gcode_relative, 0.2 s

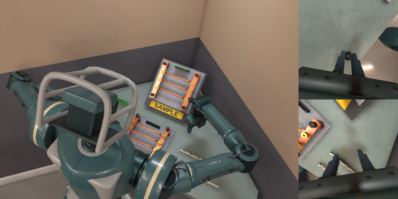R 470 -223 122, 1 0 -100, 86 -50 0, 50. L 246 264 33, 0 1 -100, -95 -31 -1, 17. Base. Camera -228 -315 1178, 56 28 -78, 47 -88 2

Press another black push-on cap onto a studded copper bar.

T2 G91 G1 X8.0 Y-27.3 Z26.3 A0.0 B-0.1 C-0.8 S0.2
